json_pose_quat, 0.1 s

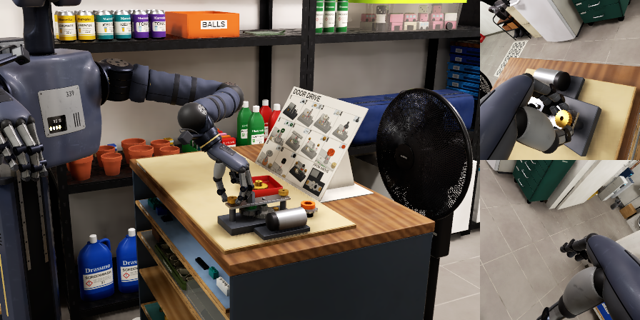R 454 -353 306, 0 0 -100, 100 0 0, 96, tips 15 -12 123, 21 106 124, 4 106 125, -13 107 122, -28 104 102. L 513 181 95, 1 0 -100, -94 -33 -1, 21, tips 15 -29 124, 24 -64 125, 7 -64 125, -10 -40 65, -21 -39 59. Base. Camera 1283 -883 590, -55 78 -29, 82 58 0
{"right": {"position": [0.454, -0.353, 0.306], "rotation": [0.000, -0.707, -0.707, 0.000], "gripper": 0.096, "thumb": [0.015, -0.012, 0.123], "index": [0.021, 0.106, 0.124], "middle": [0.004, 0.106, 0.125], "ring": [-0.013, 0.107, 0.122], "little": [-0.028, 0.104, 0.102]}, "left": {"position": [0.513, 0.181, 0.095], "rotation": [0.003, -0.816, 0.578, -0.003], "gripper": 0.021, "thumb": [0.015, -0.029, 0.124], "index": [0.024, -0.064, 0.125], "middle": [0.007, -0.064, 0.125], "ring": [-0.010, -0.040, 0.065], "little": [-0.021, -0.039, 0.059]}, "base": [0.000, 0.000, 0.000]}

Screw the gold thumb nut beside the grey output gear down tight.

{"left": {"rotation": [0.003, -0.798, 0.602, -0.003], "gripper": 0.006, "thumb": [0.015, -0.035, 0.122], "index": [0.023, -0.061, 0.124], "middle": [0.006, -0.060, 0.124], "ring": [-0.010, -0.040, 0.062], "little": [-0.020, -0.039, 0.056]}}
